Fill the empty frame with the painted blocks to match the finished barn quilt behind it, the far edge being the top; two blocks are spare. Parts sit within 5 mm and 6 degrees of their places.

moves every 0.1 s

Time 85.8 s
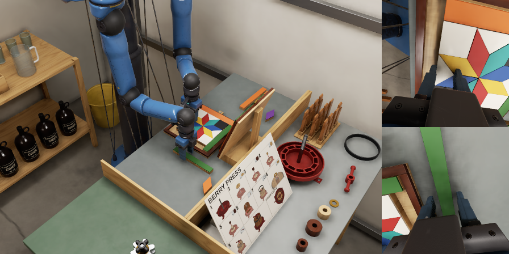C544 R495832551500600500437500422045e430784597 L500829608500600500577500437036e488785686

R499500500500500500460 L500500500500500501510
R499500500500500500460
R500500500500500500460
R500500500500500500462
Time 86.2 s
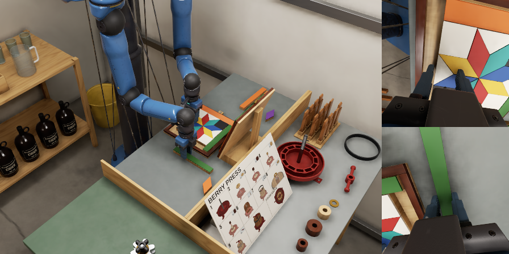C544 R495832551500600500437500422027e430784597 L500829608499600500577500437046e488785686

hold
hold
R500498500 L500498500
R500489500 L499493500
R499480501500498500500 L500488501
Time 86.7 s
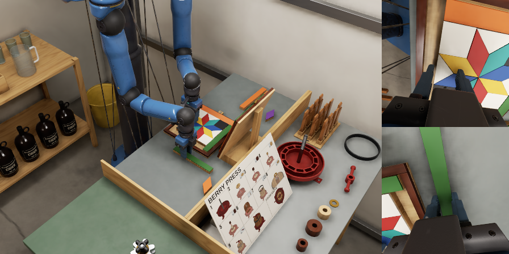C544 R495831551500600500437500422026e430784597 L500828608499600500577500437046e488785686

R494479508500492500500 L504490502
R489482516500485500500 L509494505501500500497
R488487521500482500500 L517495509
R491490523500482500500 L525495513500500499500
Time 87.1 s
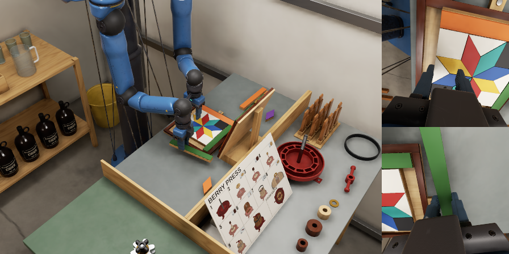C544 R492823556501600500450500413026e426785600 L503825610499600500577501437045e489785686

R493494524500482501500 L531497517
R495498524500482501500 L536499519
R497499523501482500500 L538500520500501500500
R497500524501482500500 L538500519
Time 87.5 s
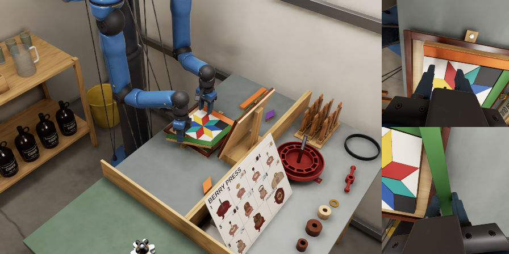C544 R489821568500600500480500402026e421785604 L520824619499600500577501436043e488785689

R498500524500481500500 L538500519
R498500524500481500500 L538499519
R499499524500482500500 L538499519500501499500
R499500524500482500500 L538500519
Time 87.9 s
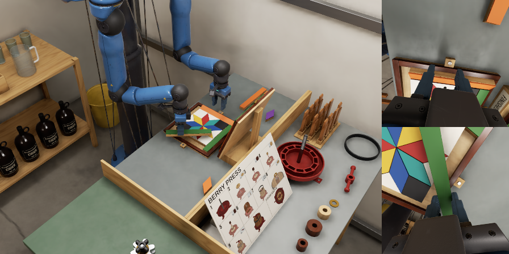C544 R488821579500600499509499400026e416785606 L537824627499600500577500436043e489785687

R500500524501482500500 L538500520
R500500524501482500500 L539500520
R501500524500482500500 L539500519501501499500
R501499524500482499500 L538500519
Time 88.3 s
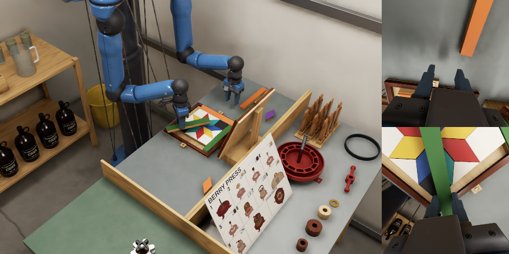C544 R488821589500600499536499407026e413785606 L554824636500600500576500435043e493785684

R501499524501482499500 L538500519
R501500524501482500500 L537500519
R502501525500482500500 L533501517500501500500
R502502525500482500500 L528502515
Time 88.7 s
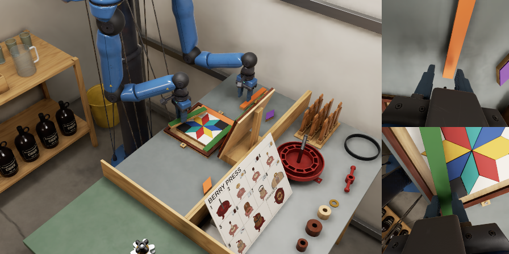C544 R489821600500600499561499421026e412785605 L570824644499600500575500434043e502784681

R501503524501482500500 L520503510
R501504522501483500500 L512502506
R501503513500490500500 L505501503
R501501504500497500500
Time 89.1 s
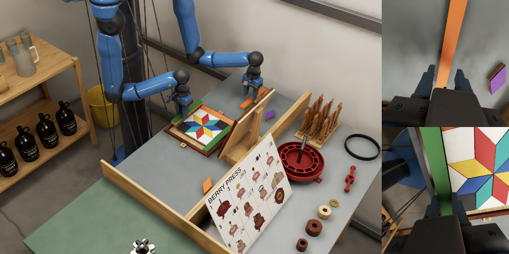C544 R489823609500600500577500437026e412785604 L576825647499600500575500434043e506783680

hold
hold
hold
hold
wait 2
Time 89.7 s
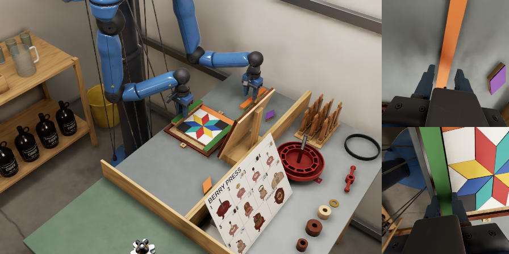C544 R490823609500600500578500437026e412785604 L576825647500600500575500434043e506783680

R499504500 L499502500
R500508500 L499505500
R500509499 L499506500
R501509498 L500506500500500499500
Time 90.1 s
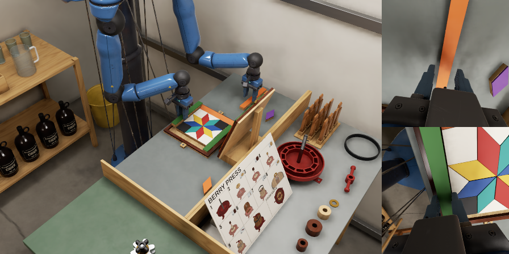C544 R490826609500600500578500437026e412785604 L576828647500600500575500434043e505783680

R501508499 L500506501
R500506500 L499507501
R500504500 L500508500
R500503501 L500509500
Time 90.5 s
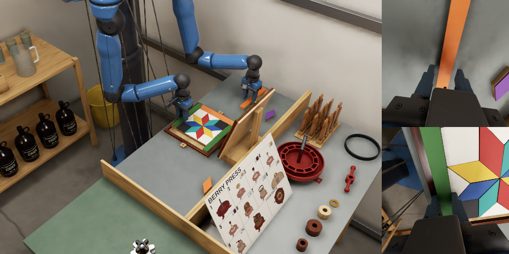C544 R490829609500600500578500437026e411785604 L576831647500600500575500434043e504783680

L500506500
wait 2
R500500500500500500510 L499500500500500500460
R500500500500500500509 L499500500500500500460
L500500500500500500460
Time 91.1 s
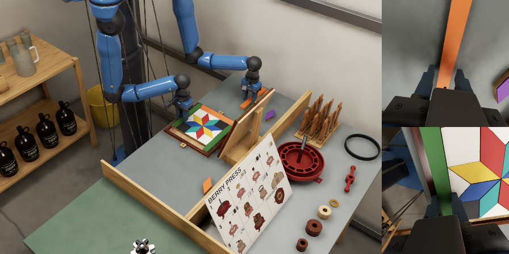C544 R490829609500600500577500437026e411785604 L576832647500600500575500434043e504784681

R500499500
L500499500500500500463
hold
R500499500 L500498500
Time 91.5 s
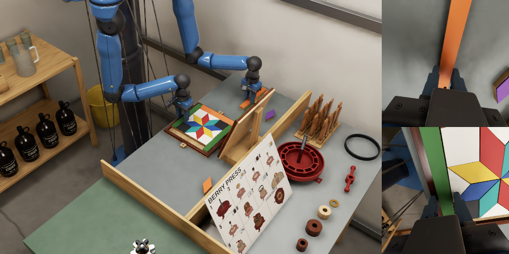C544 R490829609500600500577500437035e411785604 L576832647500600500575500434026e504783681

R500493500 L500489500
R500487500 L499480500
R499489498500500499500 L495481497500503500500
R497492495500501499540 L489486491500506500500
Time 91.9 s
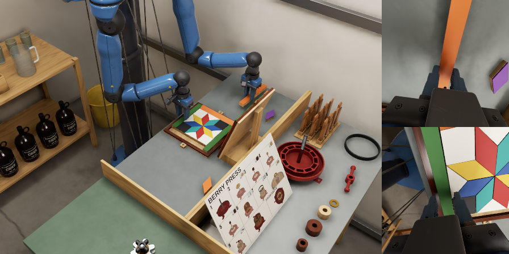C544 R490825608501600500577499437035e412785604 L574825646500600500573500432026e504783680

R495491491500503499540 L477488483500511500500
R493487486500505498540 L466487476500516500500
R492484482500507497540 L463491474500518500500
R490483480499507497540 L462497474500519501500
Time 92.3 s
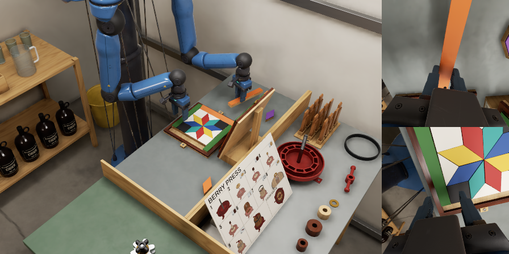C544 R487819601504600500572497430062e409784605 L560821636501600500555500416026e498784681

R489484478499507497539 L462500473500519501500
R490485477499508497500 L463500473500518501500
R490488476498509497500 L463500474500518501500
R489490475498509496500 L463500474499519500500
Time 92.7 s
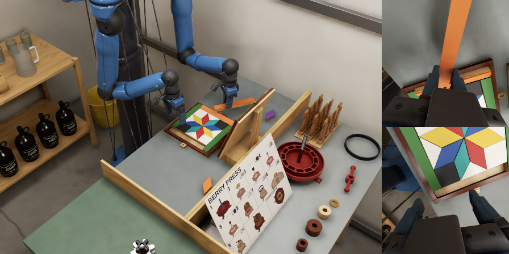C544 R483813592509600498563493423094e404784607 L545821626500600501532501405026e494785682

R488492475498509496500 L463500473499519500500
R488494474498509496500 L462500473500518501500
R488497473498509497500 L462500473500518501500
R488499473498509497500 L463500473500519500500
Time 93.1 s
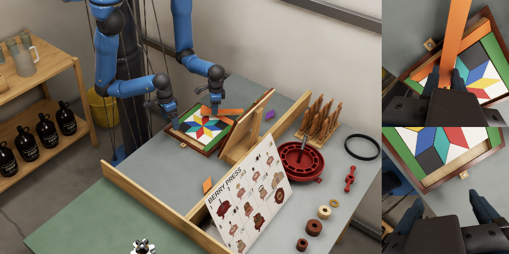C544 R476811579514599493550487414094e400783612 L526821612500600500500500400026e492785681

R488499474498509496500 L464500473500519500500
R487500474498510497500 L464499473499518501500
R488500473497510497500 L463499473499518501500
R488499473497509497500 L462500472500518500500
